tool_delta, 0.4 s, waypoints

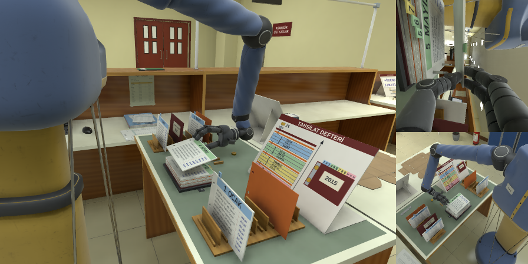R 11 407 1069, -92 0 -38, 0 -100 -1, 0, tips 0 -10 175, 15 10 177, -15 11 178. Base. Camera 1333, 1 33 94, 100 -3 0

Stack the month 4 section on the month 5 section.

R501495501500500500500t500521489i500483492m500480491 B500500500
